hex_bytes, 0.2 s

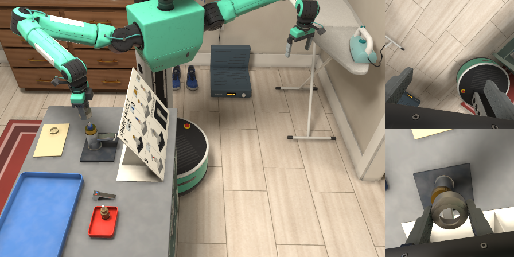R -427 993 1092, 0 100 0, 0 0 100, 50. L 499 922 1451, 0 100 0, -87 0 -50, 110. Base. Camera 1187, 1 70 71, 100 -1 0

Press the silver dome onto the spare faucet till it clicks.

78E75B84C800800800A36800800800800800800000800800800
